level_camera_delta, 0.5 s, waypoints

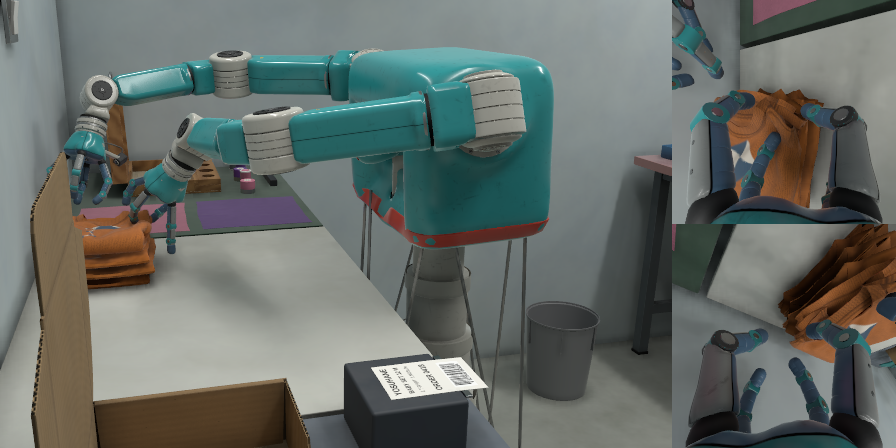R -514 360 1415, -14 85 -50, 20 -47 -86, 35, tips 0 -32 123, 40 0 123, 0 17 123, -40 0 123. L -377 398 1379, -60 78 18, 48 18 86, 33, tips 0 33 123, 48 0 123, 0 -14 123, -94 0 111. Base. Camera 484, 0 28 96, 100 0 0

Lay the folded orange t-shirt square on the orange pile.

R500500500500500500501i500500500m500500500r500500500 L501498505500500500503t500504500i500500500m500500500r498500498
